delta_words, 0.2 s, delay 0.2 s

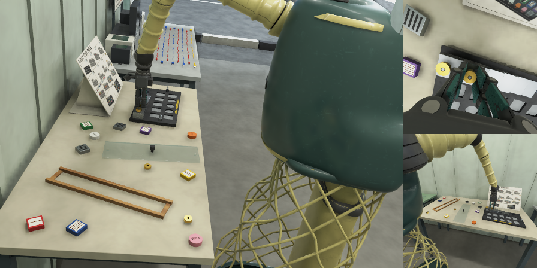R -192 764 1633, -1 100 -1, -1 1 100, 23. Base. Camera 835, 6 48 87, 99 -13 0

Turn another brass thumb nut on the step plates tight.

R right 1 ccw 2 close 8 B500500500
